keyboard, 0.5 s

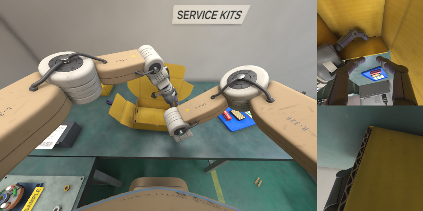R 101 517 370, 7 66 75, -100 8 2, 5, tips 0 -13 146, 0 8 142. L 98 427 371, 45 89 8, 9 -14 99, 26, tips 0 23 146, 0 -19 146. Base. Head 0 48. Camera 1332, 0 75 67, 100 0 0

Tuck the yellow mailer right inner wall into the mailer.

R> r11 k1 l2 x4 index 0 -1 0 L> a2 r1 w1 q2 z6
